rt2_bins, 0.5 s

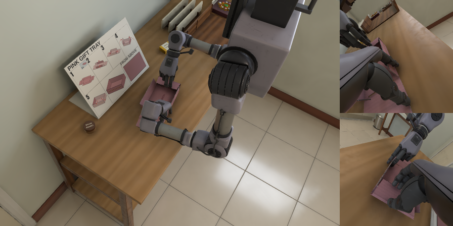R 329 -107 64, -6 2 -100, -5 100 2, 31, tips 15 24 124, 22 70 126, 5 70 125, -11 41 65, -27 37 59. L 278 76 17, -6 -2 -100, 1 100 -2, 81, tips 15 0 126, 25 -92 128, 5 -98 125, -12 -41 59, -27 -38 54. Base. Camera 10 874 1292, 17 -54 -82, -92 -40 7

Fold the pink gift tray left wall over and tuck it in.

0 131 116 123 195 121 123 154 128 127 127 128 129 128 128 130 128 128 128 128 128 128 128 128 128 128 128 128 128 28 128 132 127 129 125 127 128 126 128 128 128 129 128 128 129 128 128 128
